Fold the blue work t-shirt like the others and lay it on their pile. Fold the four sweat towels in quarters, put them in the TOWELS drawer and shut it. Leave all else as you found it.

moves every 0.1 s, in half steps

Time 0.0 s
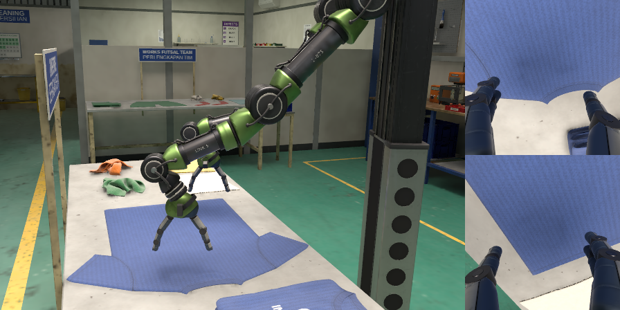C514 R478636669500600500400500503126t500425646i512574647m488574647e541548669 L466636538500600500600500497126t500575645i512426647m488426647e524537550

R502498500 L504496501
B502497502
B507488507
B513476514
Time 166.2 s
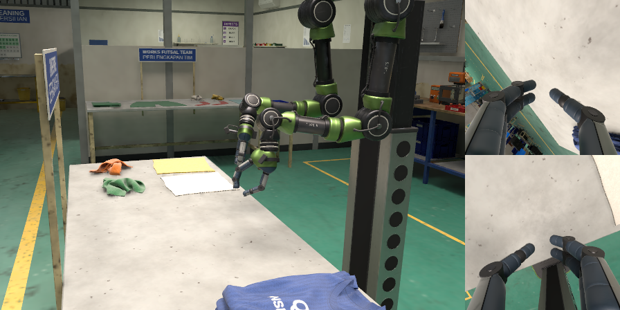C514 R507610679483598494502506600024t500479646i512520646m488520646e601558720 L508611595439579491575553461021t500520645i512482647m488482647e616559611

B502429500
B502430500
B501430500
B501431500
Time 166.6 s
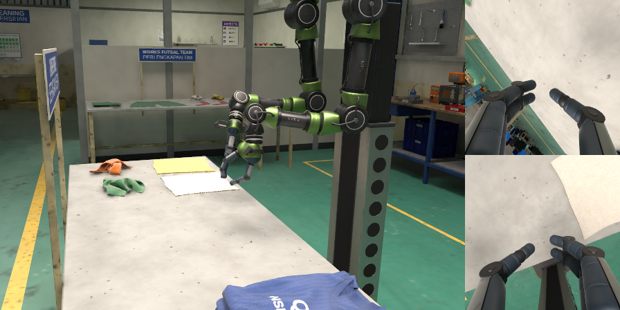C514 R496610708483598494502506600024t500479646i512520646m488520646e590558749 L497611624439579491575553461021t500520645i512482647m488482647e605559639

B502433499
B502435499
B502436500
B502438500
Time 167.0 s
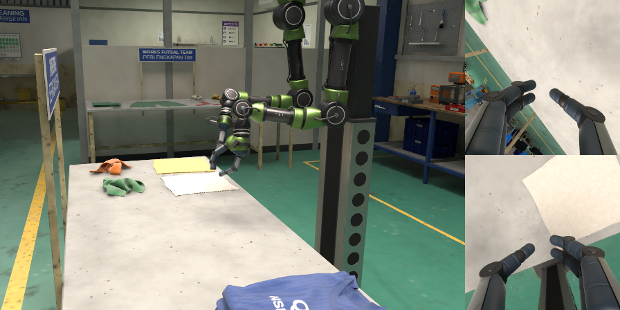C514 R486610734483598494502506600024t500479646i512520646m488520646e580558775 L487611650439579491575553461021t500520645i512482647m488482647e595559666

B501440500
B501442500
R504498499 B501444500
B502447499
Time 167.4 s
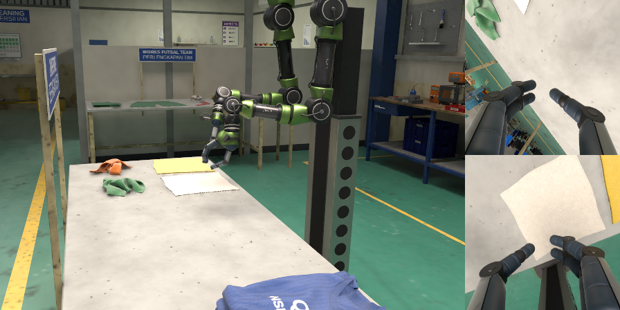C514 R477610758483598494502506600024t500479646i512520646m488520646e571558799 L478611674439579491575553461021t500520645i512482647m488482647e586559690

L502500499 B501450499
B501453500
B501456500
B501459500
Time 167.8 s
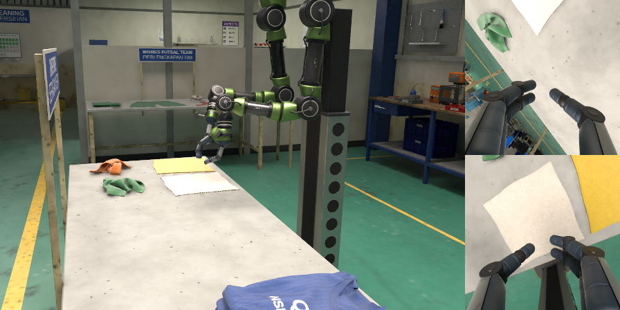C514 R470610776483598494502506600024t500479646i512520646m488520646e564558819 L471611692439579491575553461021t500520645i512482647m488482647e578559709

B501463500
B501466500
B501469500
B501473500
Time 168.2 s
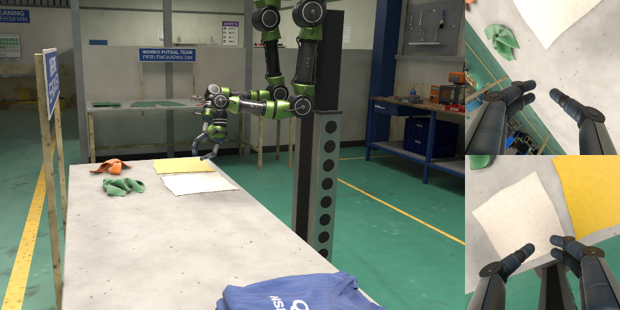C514 R465610790483598494502506600024t500479646i512520646m488520646e558558833 L466611706439579491575553461021t500520645i512482647m488482647e573559723

B501477500
B500480500
B500484500
B500488500
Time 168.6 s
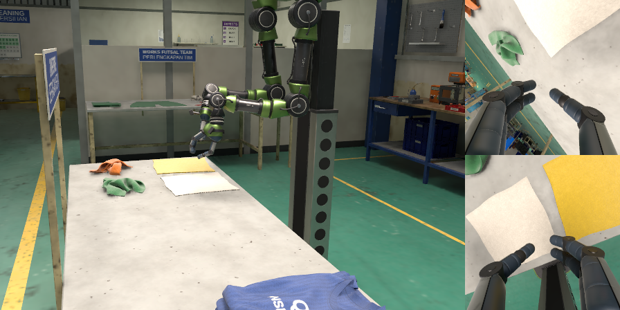C514 R462610797483598494502506600024t500479646i512520646m488520646e555558841 L463611713439579491575553461021t500520645i512482647m488482647e570559731

B501492500
B500495500
hold
hold
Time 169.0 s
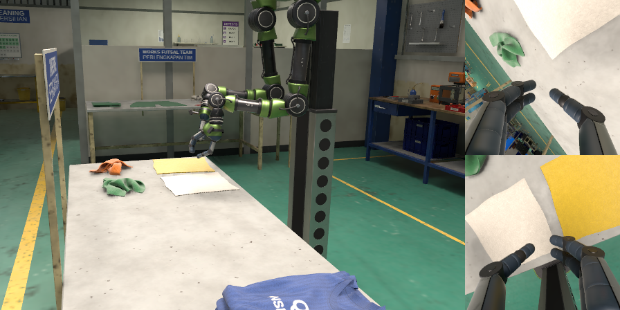C514 R461610799483598494502506600024t500479646i512520646m488520646e554558843 L462611715439579491575553461021t500520645i512482647m488482647e569559734

hold
R496496501502494507500t500491500i500509500m500509500 L501498504500506500500t500508500i500492500m500491500
R487496503505488512500t500484500i500516500m500516500 L500496510500512500500t500517500i500483500m500483500
R479492503506482518500m500515500 L496492517500518500500t500516500m500484500
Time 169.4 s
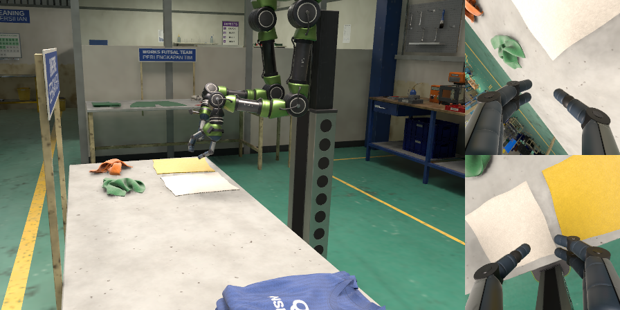C514 R460610799479598495498504600044t500469646i512529646m488529647e554558843 L462611716439579494573553458042t500530646i512472647m488472647e569559734

R473490502509478523500i500510500 L495490521499522498500i500489500
R469488501510474527500 L496490524499526498500
R465484500513470532500 L496490526499530498500
R459480498514466536500 L497488530499534498500
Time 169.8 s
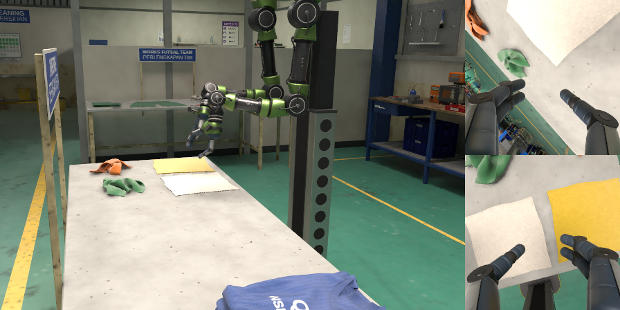C514 R454608799464593497482496598055t500463646i512536646m488536646e553558843 L461609720440580503566552446055t500537645i512465647m488465647e569559734

R456476495517460541500 L496486532499538498500m500499500
R453472490518456544500 L498484534496542499500
R453468488519454546500 L499484537496546499500
R454464485519452546500 L501484537495546497500
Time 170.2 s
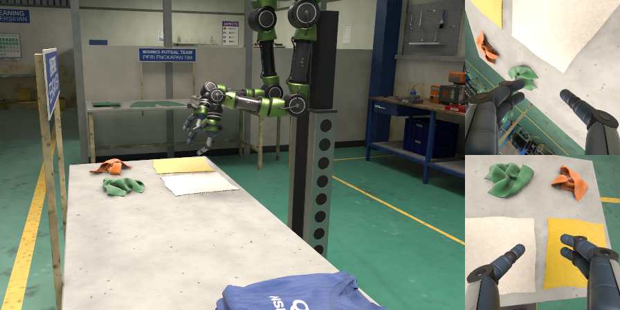C514 R445603797442581494460478589056t500463646i512536646m488536646e552558843 L460607726443581516551550430055t500537645i512465647m488464647e569559734

R457460481519450546500 L503484536495546497500
R461458476522450545500 L504482532495546497500
R466458473522450545500 L507484531492546498500
R470460470522450545500 L507484531492546498500
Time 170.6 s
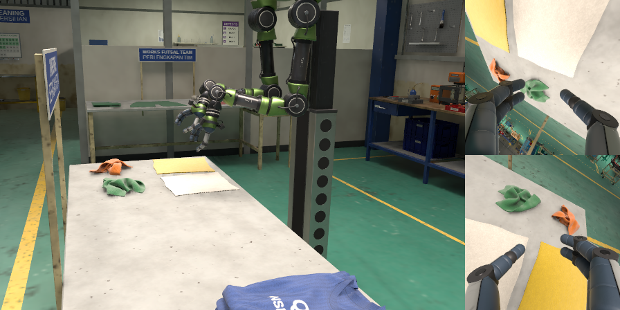C514 R437596793426565484445455570056t500463646i512536646m488536646e551558843 L461604732451583527531546417055t500537645i512465647m488464647e569559734

R475460469522450545500 L509484529490546498500
R480460466524450543500 L510484525490546498500
R484460465524448543500 L513484524490546498500
R489460462525448541500 L513486522490546498500
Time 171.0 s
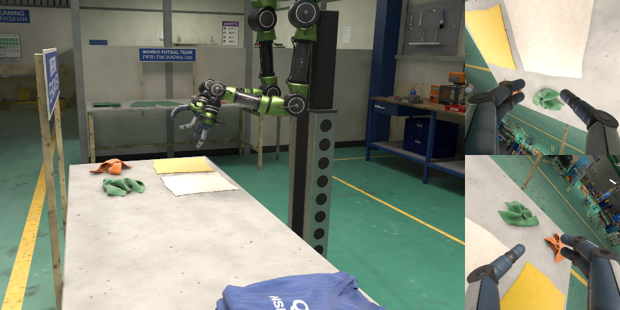C514 R433589787419548467442432544056t500463646i512536646m488536646e549559843 L463601737461585535507540409055t500537645i512465647m488464647e569559734

R493462461525448541500 L514486520488546497500
R499464461525448541500 L514486518486546499500
R503468462525448539500 L513484515486546499500
R507472463525448539500 L513484514486544499500
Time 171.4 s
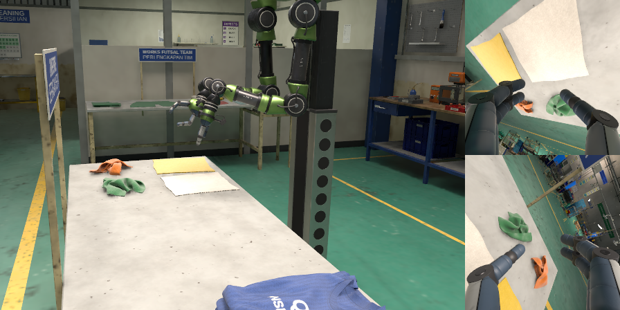C514 R433582780422535449451414516056t500463646i512536646m488536646e548559842 L465599740472589537482533407055t500537645i512465647m488464647e569559734

R512474462527448540500 L514484510486544499500
R515476463528448538500 L515486508484544498500
R519478464528448538500 L513486505484544498500
R523482466528448536500 L513486505482544498500
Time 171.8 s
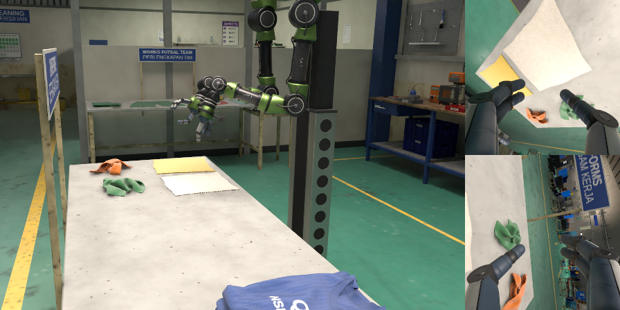C514 R435578773434529431471405488056t500463646i512536646m488536646e546559842 L467597741483592534458525413055t500537645i512465647m488464647e569559734

R524488469528448536500 L512484503482542498500
R526492471530448536500 L512484501482542500500
R529494474530446536500 L511484499482542500500
R530498479531446534500 L511484497482542500500
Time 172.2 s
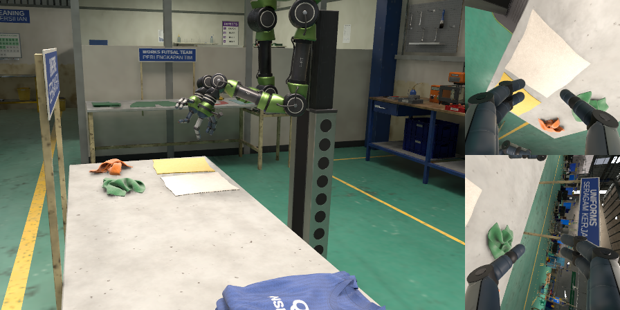C514 R440577767452530418500406466056t500463646i512536646m488536646e545559842 L469595741492596527438516424055t500537645i512465647m488464647e568559734

R531500483531448532500 L510484494480542499500
R530504487533448533500 L508482494480542499500
R532506489533448533500 L506482491478542499500
R531510493533448533500 L504480491477540501500
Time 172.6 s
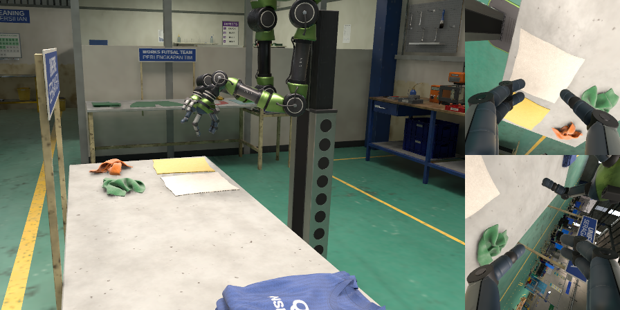C514 R445578765472539412530417453056t500463646i512536646m488536646e543559841 L470592739498599516420508440055t500537645i512465647m488464647e568559734

R530512497534448531500 L503480488477540501500
R528514503534448531500 L501478488477540501500
R527514507536448530500 L501480488477538501500
R526516513536448530500 L500486492484526500500
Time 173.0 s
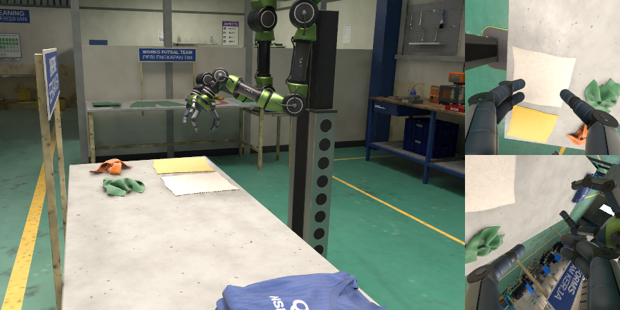C514 R450581765491554416559435452056t500463646i512536646m488536646e542559840 L470588737500600502408501460055t500537645i512465647m488464647e568559734

R523518516536448530500
R519518521536448528500
R517518525538450528500
R512516528538450528500
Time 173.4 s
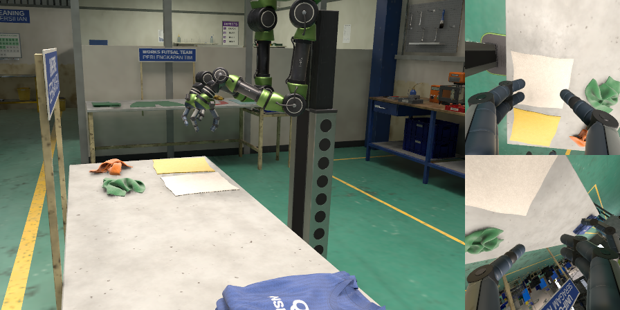C514 R454585769504571429582457462056t500463646i512536646m488536646e540560840 L470588737500600500407500463055t500537645i512465647m488464647e568559735

R509516531538450528500
R506512534539450526500
R503512538541450525500
R499510539541450525500
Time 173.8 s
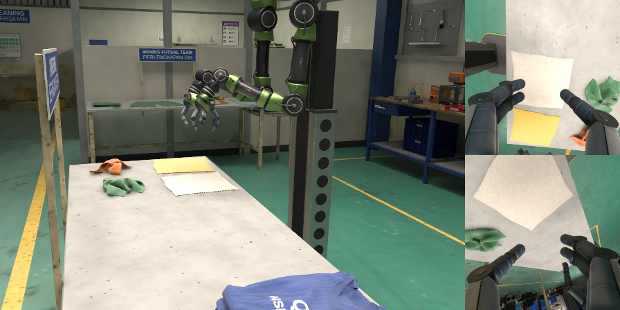C514 R454588776510586451596478481056t500463646i512536646m488536646e539560839 L470588737500600500407500463055t500537645i512465647m488464647e568559735

R496508542541450525500
R492504541540454522500
R489500543540456522500
R486498538536460519500
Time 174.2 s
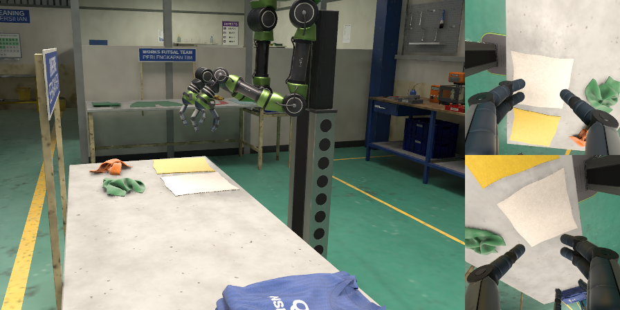C514 R453589784508597476600493505056t500463646i512536646m488536646e538560838 L470588737500600500407500463055t500537645i512465647m488464647e568559735

R487496536533464516500
R486496530529470515500
R489494526526474513500
R490494522522478512500
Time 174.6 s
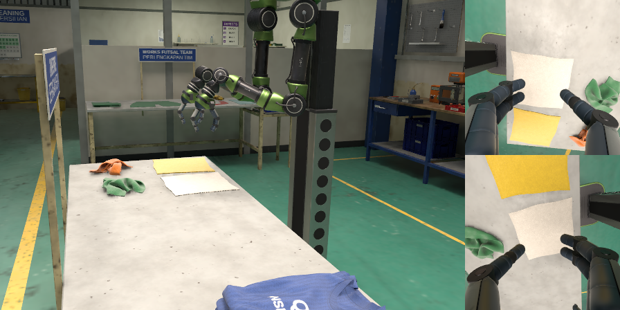C514 R450588789503600494597499522056t500463646i512536646m488536646e537560838 L470588737500600500407500463055t500537645i512465647m488464647e568559735

R491494518517482508500
R495496511511488505500
hold
R501498502
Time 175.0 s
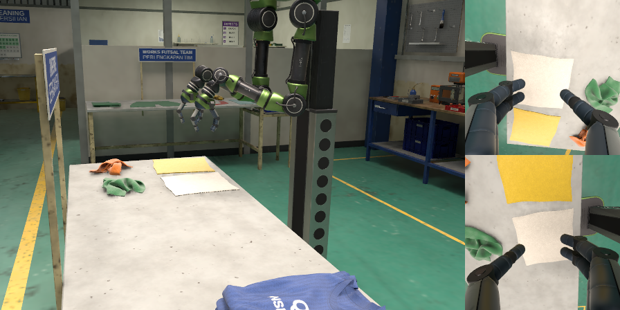C514 R449588791500600500596500529056t500463646i512536646m488536646e536560838 L470588737500600500407500463055t500537645i512465647m488464647e568559735

hold
hold
hold
hold
R504500501 L504498501
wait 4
R502504500 L502504500
R502514500e500516500 L502514500e500516500
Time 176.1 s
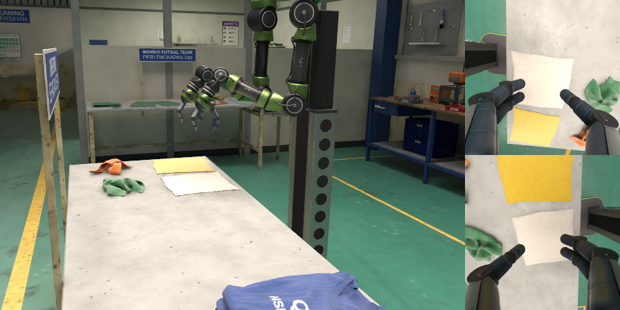C514 R449588791500600500596500529056t500463646i512536646m488536646e536560838 L470588737500600500407500463055t500537645i512465647m488464647e568559735

R504528501e500530500 L504528501e500530500
R504542501e500544500 L504542499e500544500
R502552500e502550500 L502552500e502550500
R502560500e502552500 L502560500e502552500
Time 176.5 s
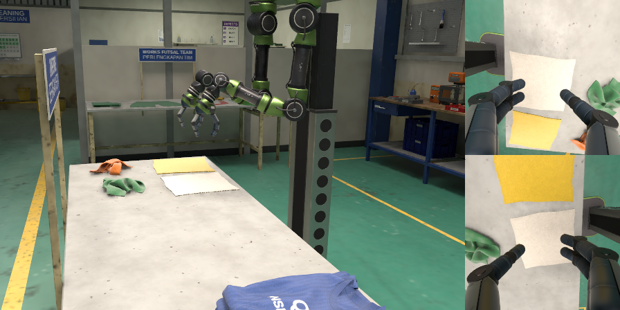C514 R449595791500600500596500529056t500463646i512536646m488536646e537566838 L471595737500600500407500463055t500537645i512465647m488464647e569566734

R502560500e502552500 L502562500e502552500
R502554500e500552500 L502554500e500552500
R502550500e500552500 L502550500e500552500
R502548500e498552500 L502548500e500552500
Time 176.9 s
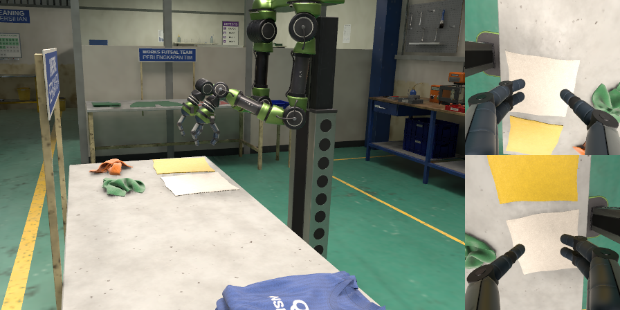C514 R449605791500600500596500529056t500463646i512536646m488536646e537575838 L470605737500600500407500463055t500537645i512465647m488464647e569575734

R502550500e500552500 L502550500e500552500
R502548500e498552500 L502550500e500552500
R502550500e500552500 L502550500e500552500
R502550500e500552500 L502552500e500552500
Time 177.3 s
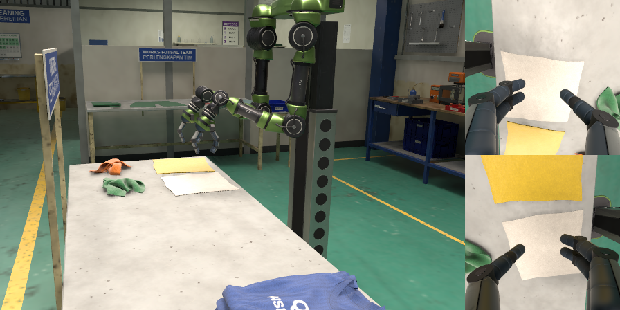C514 R449614791500600500596500529056t500463646i512536646m488536646e537584838 L470614737500600500407500463055t500537645i512465647m488464647e569584734

R502552500e500552500 L502552500e500552500
R502552500e500552500 L502552500e500552500
R502550500e500552500 L502548500e500552500
R502550499e500552500 L502550500e500552500
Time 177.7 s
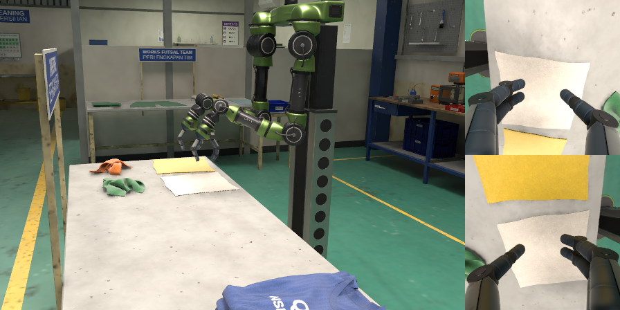C514 R449623791500600500596500529056t500463646i512536646m488536646e537593838 L470623737500600500407500463055t500537645i512465647m488464647e569592734

R502548499e500552500 L502548500e500552500
R502548500e498552500 L502548499e500552500
R502548500e500552500 L502548499e500552500
R502546500e498552500 L502546500e498552500
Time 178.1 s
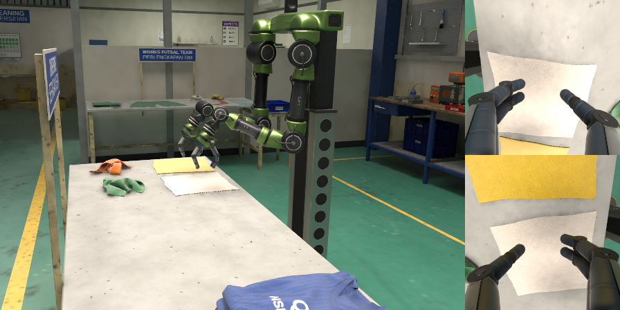C514 R449631791500600500596500529056t500463646i512536646m488536646e537602838 L471631737500600500407500463055t500537645i512465647m488464647e569601734

R502536500e497550497 L502538500e496550501
R502524500e497536497 L502524500e496536501
hold
hold
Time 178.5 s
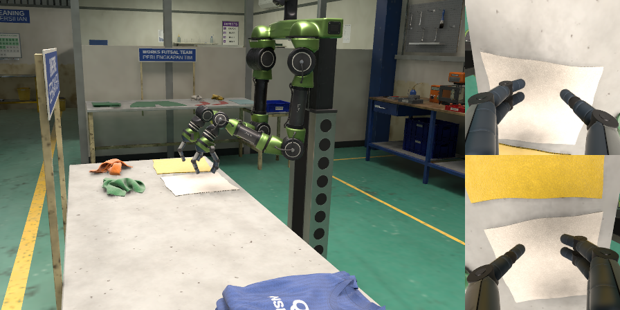C514 R449637791500600500596500529056t500463646i512536646m488536646e536608838 L471637737500600500407500463055t500537645i512465647m488464647e568608735

hold
R502510500 L502510500
R502522500 L500524500
R500538498 L500538500500502500500
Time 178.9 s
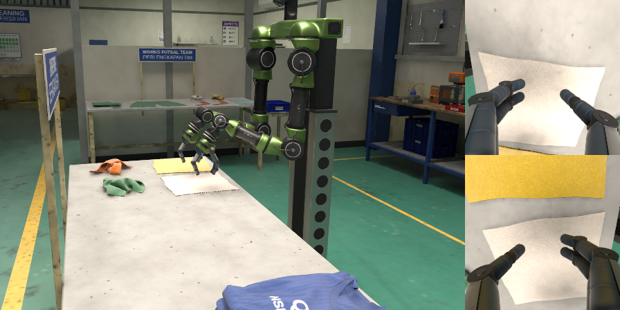C514 R449639791500600500596500529056t500463646i512536646m488536646e537608838 L470639737500600500407500463055t500537645i512465647m488464647e569608734

R500550498500498500500 L500550498
R500556498 L500556498
R502558499 L499558498
R502558499500498502500 L499556498500502502500
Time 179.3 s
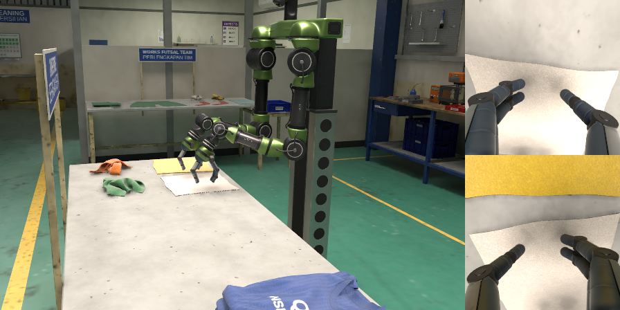C514 R449648791500600500595499530056t500463646i512536646m488536646e538608839 L470648736500600500407500463055t500537645i512465647m488464647e571608734

R503556497 L499556498
R502548499 L500548498
R502538499 L500538498
R502522500 L502522499
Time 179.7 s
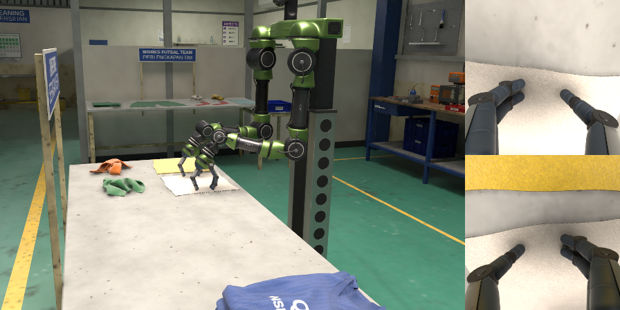C514 R449656790500600500595500531056t500463646i512536646m488536646e540608840 L470656736500600500407500464056t500537645i512464647m488464647e572608734

L502510500
R502506500t500499500 L502508500
Ri500500501 Li500499500
hold
Rm500500501
Rt500505500i500495500m500495500 Lt500495500i500505500m500505500
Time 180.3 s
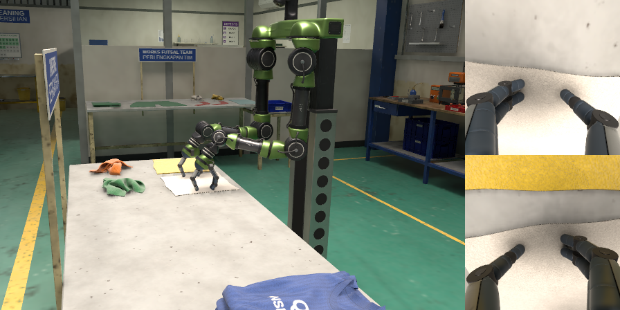C514 R449656790500600500595500531056t500463645i512536647m488536646e539608840 L470656736500600500407500464056t500537645i512464646m488464647e572608734

hold
Rm500495500
Rt500505500i500495500m500495500 Lt500495500i500505500m500505500
Rt500505500 Lt500495500m500505500
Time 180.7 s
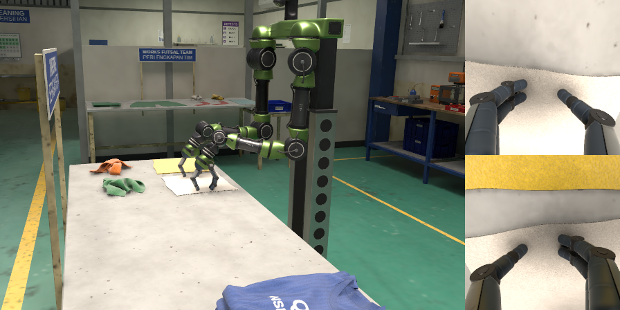C514 R449656790500600500595500531046t500468645i512531646m488531646e539608840 L470656736500600500407500464046t500532645i512469646m488468646e572608734

Rt500505500i500495500m500496500 Li500504500
Rt500505500i500496500m500496500 Lt500495500i500504500m500504500
Rt500505500i500496500m500496500 Lt500495500i500504500m500504500
Rt500505500i500496500m500496500 Lm500504500
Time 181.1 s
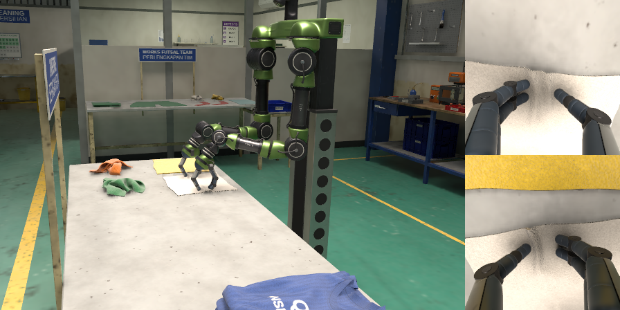C514 R449657790499600500595501531037t500474645i512528646m488527646e539608840 L470656736500600500407500464037t500526645i512472646m488472646e572608734

Rt500505500i500496500m500496500 Lt500495500i500504500m500504500
Rt500505500i500496500 Li500504501m500504501
Rt500505500i500496500m500496500 Lt500496501m500504501
Rt500505500i500496500 Lt500496501i500504501m500504501
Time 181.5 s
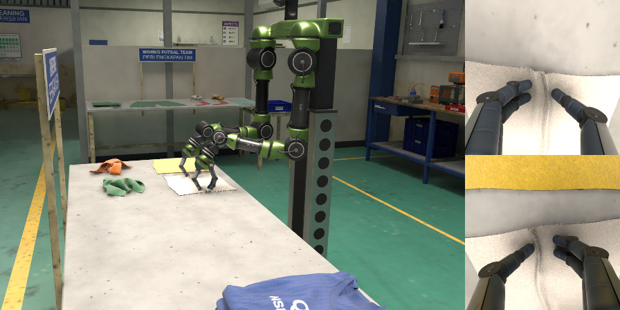C514 R449657790499600500595501531027t500479645i512524646m488524646e540608840 L470656736499600500407500464030t500522646i512476646m488476647e572608734

Ri500496501m500497501 Lt500495500i500504500m500505500
Rt500504500m500497501 Lt500494500i500505500m500505500
Rt500504501i500496501m500497501 Lt500494500i500505500m500505500
Rt500504500i500495500m500496500 Lt500495500m500505500
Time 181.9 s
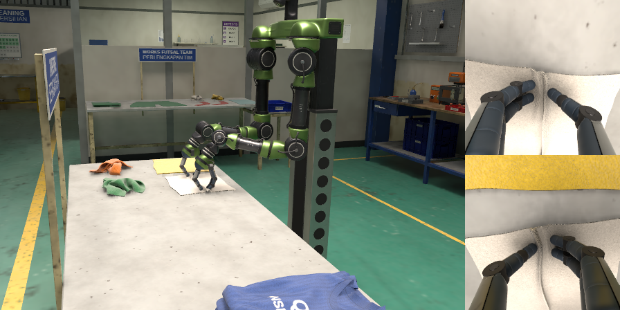C514 R449656790499600500595501531019t500484646i512520647m488520646e540608840 L469656736499600500407499464018t500516646i512481646m488481646e572608734

Rt500505500i500495500m500495500 Lt500495500i500504500m500504500
Rt500505500i500495500 Lt500495500i500504500m500504500
Rt500505500i500495500m500496500 Lt500495500m500504501
Rt500505500i500496500m500496500 Lt500495500i500503501m500504501
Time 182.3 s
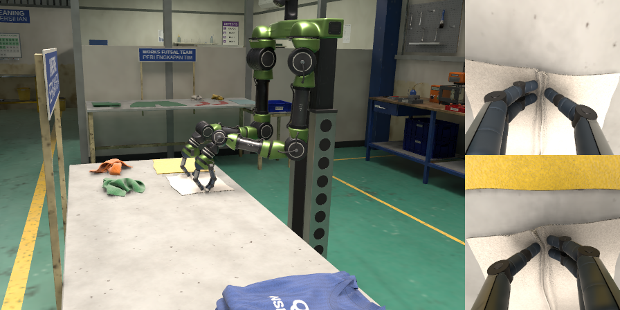C514 R449656790499600500595501531009t500489646i512514646m488515646e540608840 L469656736499600500407499464009t500511646i512485646m488485647e572608734

Rt500505500i500495500 Lt500495500i500504501m500504500
Rt500505500m500496501 Lt500494500m500505500
Rt500500499i500495500 Lt500499499i500505500m500506500
Rt500500499i500495500m500495500 Li500506500
Ri500494500m500494500 Lm500507500
